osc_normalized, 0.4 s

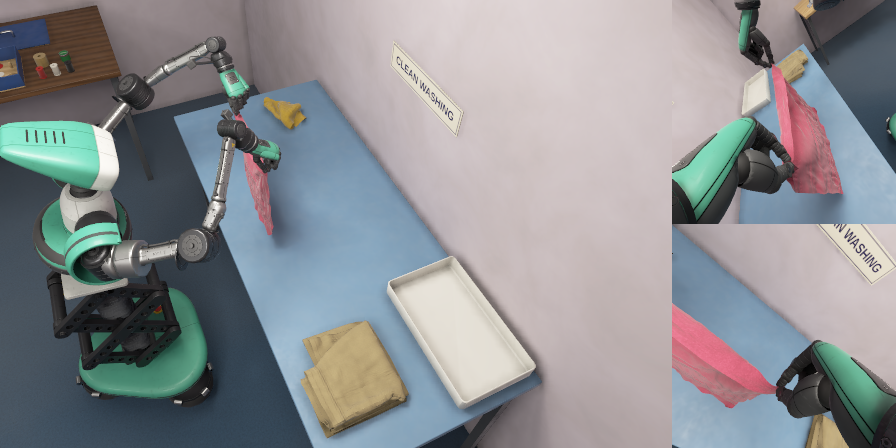R 580 -143 1200, -8 -1 -100, 100 3 -8, 0, tips 13 43 122, 17 54 124, 7 45 63, -10 43 56, -22 42 51. L 582 166 1200, 0 0 -100, -18 98 0, 0, tips 16 -42 123, 16 -55 124, 6 -45 63, -10 -43 56, -22 -42 51. Base. Camera 270 -1250 2320, 29 57 -77, 90 -43 2

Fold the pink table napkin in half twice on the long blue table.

[0.000, 0.000, 0.000, 0.000, 0.000, 0.000, 1.00, 0.000, 0.000, 0.000, 0.000, 0.000, 0.000, 0.000, 0.000, 0.000, 0.000, 0.000, 0.000, 0.000, 0.000, 0.000, 0.000, 0.000, 0.000, 0.000, 0.000, 0.000, 1.00, 0.000, 0.000, 0.000, 0.000, 0.000, 0.000, 0.000, 0.000, 0.000, 0.000, 0.000, 0.000, 0.000, 0.000, 0.000, 0.264, 0.000, -0.002]
